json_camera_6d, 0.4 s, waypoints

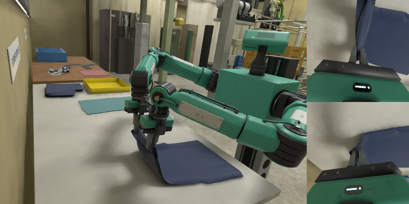R -67 113 868, -7 99 16, 88 -1 47, 7. L -10 158 748, -20 88 43, 89 -2 46, 9. Base. Camera 513, 9 -94 -32
{"right": {"position": [-0.067, 0.113, 0.868], "rotation": [-0.464, -0.169, 0.870, 0.883, -0.013, 0.468], "gripper": 0.007}, "left": {"position": [-0.010, 0.158, 0.748], "rotation": [-0.412, -0.472, 0.779, 0.889, -0.019, 0.458], "gripper": 0.009}, "base": [0.000, 0.000, 0.000]}

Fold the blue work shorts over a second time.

{"right": {"position": [-0.037, 0.084, 0.873], "rotation": [-0.464, -0.171, 0.869, 0.880, 0.023, 0.474], "gripper": 0.007}, "left": {"position": [0.021, 0.130, 0.751], "rotation": [-0.411, -0.469, 0.781, 0.882, 0.012, 0.471], "gripper": 0.005}, "base": [0.000, 0.000, -0.001]}
